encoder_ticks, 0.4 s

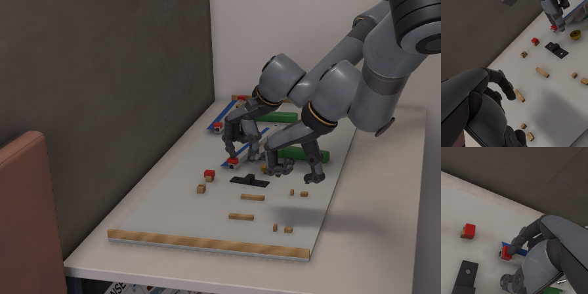R joints 78 44 -92 91 47 -73 105, 676 -120 52, 0 -1 -100, 88 -48 1, 18, tips 17 23 123, 26 70 125, 6 44 75, -13 40 67. L joints 106 73 -126 134 36 -45 99, 513 119 102, -1 -1 -100, -98 18 1, 30, tips 18 -15 108, 27 -78 109, 6 -44 75, -13 -40 67. Torso joints 630. Camera 238 1329 650, 30 -88 -36, -95 -30 -5
2931,2553,1001,3078,2587,1220,3238,18,17,23,123,26,70,125,6,44,75,-13,40,67,3255,2873,616,3570,2460,1536,3178,30,18,-15,108,27,-78,109,6,-44,75,-13,-40,67,630

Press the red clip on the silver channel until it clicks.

2910,2539,994,3058,2570,1235,3244,17,17,22,123,26,70,125,6,44,74,-13,40,67,3254,2867,617,3563,2465,1539,3176,29,18,-14,108,27,-79,109,6,-44,75,-13,-41,66,630
